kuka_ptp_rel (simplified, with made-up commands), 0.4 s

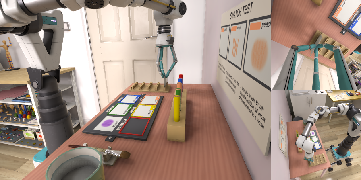R joints 106 -4 -108 56 -73 80 56, 605 168 832, 0 0 -100, -100 -2 0, 0, tips 0 -5 199, 5 4 199, -4 4 199. Torso joints 249. Camera 732 -633 1024, -33 89 -31, 95 32 -7

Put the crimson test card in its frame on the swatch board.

PTP_REL {A1 3.30, A2 8.30, A3 1.69, A4 8.51, A5 0.98, A6 2.14, A7 0.03}
GRIP(1.4)
